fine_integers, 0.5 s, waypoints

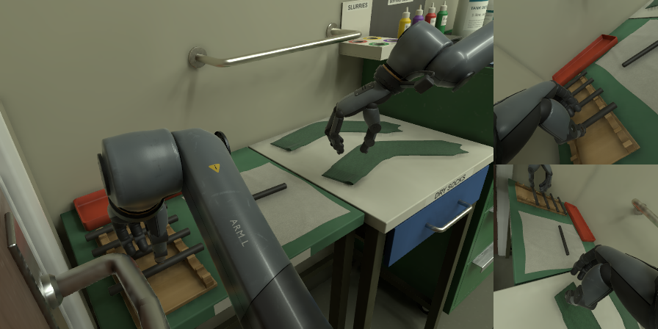R 454 -112 102, 0 -2 -100, 84 54 -1, 31, tips 17 23 123, 26 71 124, 6 71 125, -15 71 121. L 535 322 66, -1 0 -100, -99 15 1, 25, tips 17 -26 123, 25 -68 125, 6 -67 125, -14 -68 121. Camera 125 480 425, 66 -58 -48, -69 -72 -7
45391,-11167,10191,14939,27530,-246,3133,1718,2292,12347,2568,7060,12446,560,7089,12471,-1474,7118,12118,53502,32234,6558,20446,-23747,-9,2506,1691,-2608,12348,2540,-6778,12490,560,-6749,12458,-1442,-6757,12113

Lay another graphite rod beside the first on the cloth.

45419,-11199,10168,14943,27533,-241,3144,1711,2284,12346,2581,7007,12470,560,7072,12465,-1510,7112,12122,53265,32062,3177,20461,-23747,-60,2505,1699,-2641,12352,2533,-6712,12408,560,-6757,12455,-1395,-6739,12108
